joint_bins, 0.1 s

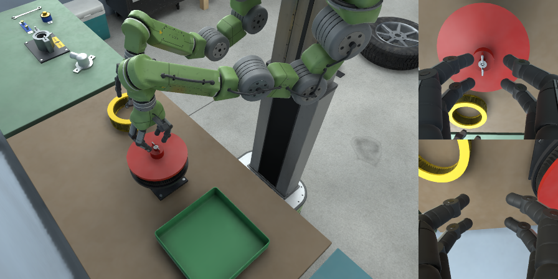R joints 5 -25 84 68 126 140 36, 516 -239 218, 32 -3 -95, 9 100 0, 45, tips 18 -31 147, 18 30 147, -18 30 147, -18 -31 147. L joints -25 23 72 17 121 146 -34, 558 -27 228, -1 0 -100, 100 0 -1, 36, tips 18 26 147, 18 -26 147, -18 -26 147, -18 26 147. Torso joints 781. Base. Camera 828 555 983, -41 -49 -77, -77 64 0

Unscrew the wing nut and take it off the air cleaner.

128 128 129 128 128 128 128 93 128 128 128 128 128 128 128 128 128 128 128 128 126 122 130 130 133 121 136 47 128 124 128 128 132 128 128 132 128 128 124 128 128 128 128 128
